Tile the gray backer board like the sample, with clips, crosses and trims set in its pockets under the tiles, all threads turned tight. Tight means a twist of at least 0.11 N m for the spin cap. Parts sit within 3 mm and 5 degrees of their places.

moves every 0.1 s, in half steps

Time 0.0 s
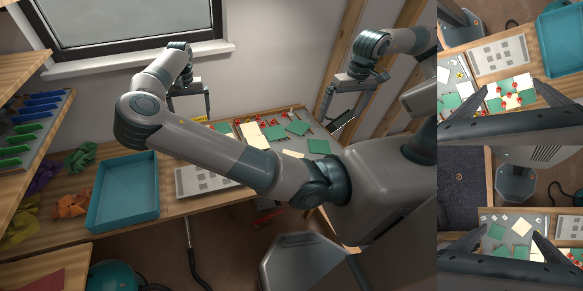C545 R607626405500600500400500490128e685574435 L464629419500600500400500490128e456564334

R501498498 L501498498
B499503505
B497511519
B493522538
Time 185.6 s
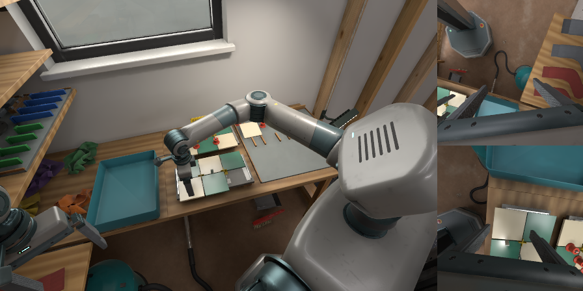C545 R457682377498599510478490597111e532613414 L408629284500600500424500435128e435561203

R502492500
hold
hold
R507472504500502502500
R513450513500506502500
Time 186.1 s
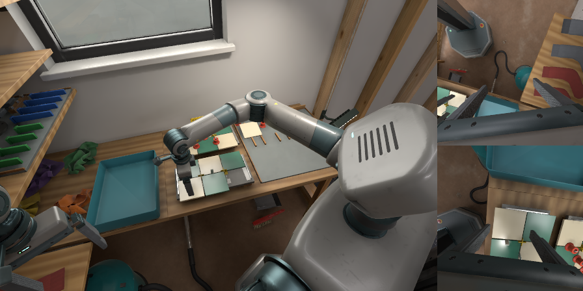C545 R457681377498599510478490597111e532612414 L407629284500600500424500435128e435561203

R534440539501516504500
R556452565501530504507
R574474589501540504500
R585490601501546506500
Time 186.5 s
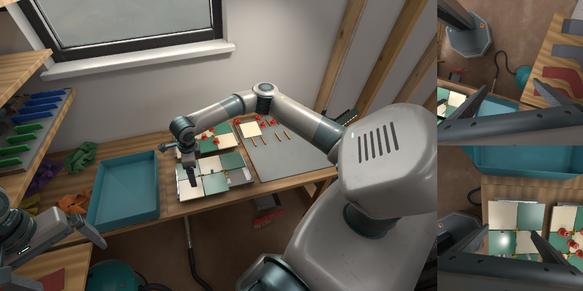C545 R464673386497599511491489599118e540607420 L407629284500600500424500435128e435561203

R588502605501548506500
R588504605501548506500
R588506605501548506500
R588504605501548506500
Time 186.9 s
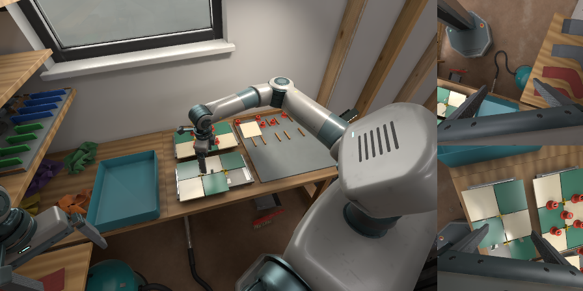C545 R478674403497599512518489598118e557608430 L408629284500600500424500435128e435561203

R588506605501548506500
R588504605501546506500
R589506607501546506500e606502531
R588504605501546506500
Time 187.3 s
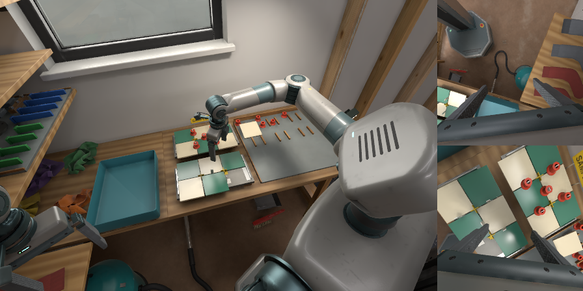C545 R491675420496599514544489589118e575610437 L408629284500600500424500435128e435561203

R588504605502548508500
R588504605502548508500
R589506607502548508500
R589506607502548508500
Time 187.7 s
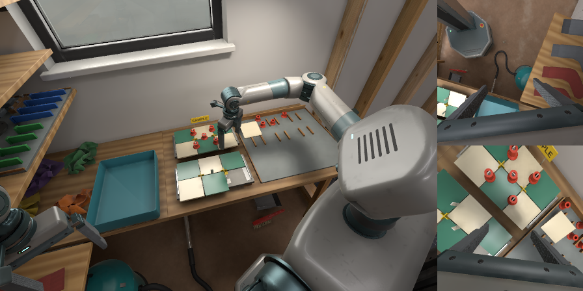C545 R505676437496599515566491575118e592611440 L408629284500600500424500435128e435562203

R587506607502548508500
R586506605502548508500
R586506605502546508500e584508499
R588506605502546508500e577504496
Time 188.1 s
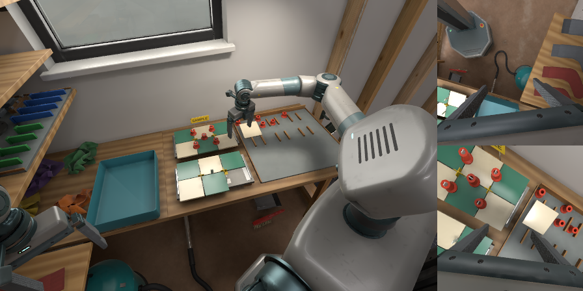C545 R517677452496599516582494557118e607613441 L408629284500600500424500435128e435562203

R588506605502546510500
R586512603502546510500
R573530594502540508500
R558548579501532506500
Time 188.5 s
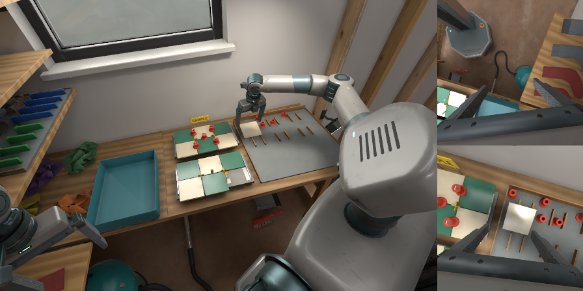C545 R532679471495598518595499532118e618614440 L408629284500600500424500435128e435561203

R536558555501520504500
R518554533
R506536515
hold
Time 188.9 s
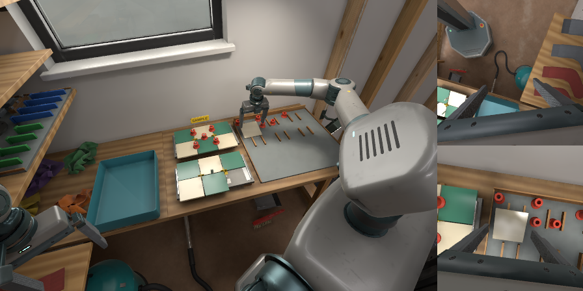C545 R537688478495598518597500523118e621618439 L408629284500600500424500435128e435561203

hold
hold
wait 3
R499498496
hold
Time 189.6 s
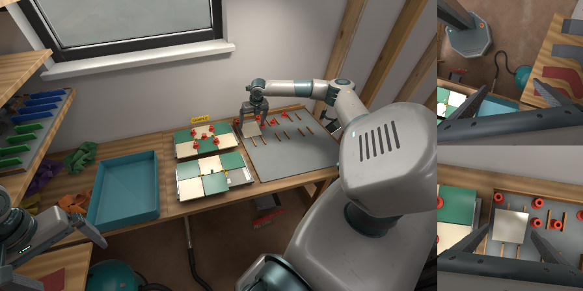C545 R536689478495598519597500523118e620619439 L408629284500600500424500435128e435561203

hold
hold
hold
R502516501
R501532504
